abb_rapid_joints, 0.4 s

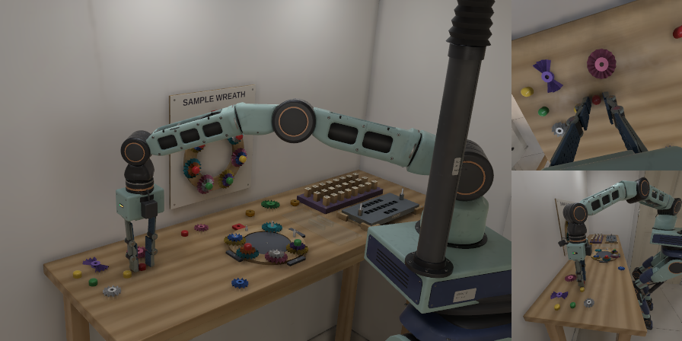R joints -59 74 11 37 -11 70 45, 347 616 805, -1 0 -100, 36 -93 0, 30. Torso joints 329. Base. Camera -856 788 1490, 88 -33 -35, -33 -94 5
MoveAbsJ [-59.0,73.5,11.5,37.3,-11.2,70.2,45.1], vmax, fine, tool0;
g_MoveTo 29.8;
Set_torso [328.6];
Set_base [0.0,0.0,0.0];

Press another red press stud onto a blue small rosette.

g_MoveTo 0.0;
